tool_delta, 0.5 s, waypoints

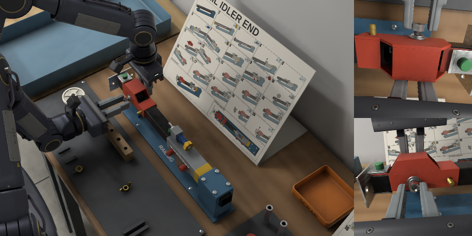R -150 1136 974, 82 9 56, 57 0 -83, 20. L -86 1128 1014, 0 100 0, -57 0 82, 13. Base. Camera 1206, 0 78 63, 100 0 0

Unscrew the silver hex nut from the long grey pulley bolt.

R502503500501507499499 L500501499500500500487 B500499500
